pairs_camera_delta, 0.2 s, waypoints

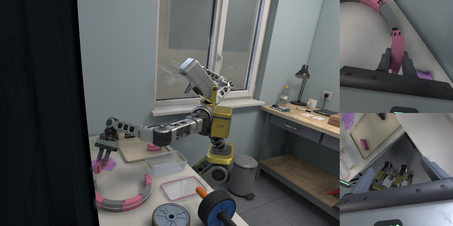R 134 -169 1703, -54 84 0, -9 -6 99, 110. L -349 255 1096, -25 95 -17, -92 -18 36, 26. Base. Camera 705, 6 -95 -32

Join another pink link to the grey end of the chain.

R: position x=+0 y=+0 z=+0 | L: position x=-6 y=+7 z=-10 rotation rx=-0.4 ry=-0.9 rz=-0.5 grip=-26 | base forward=+0 left=+0 turn_left=+0.0
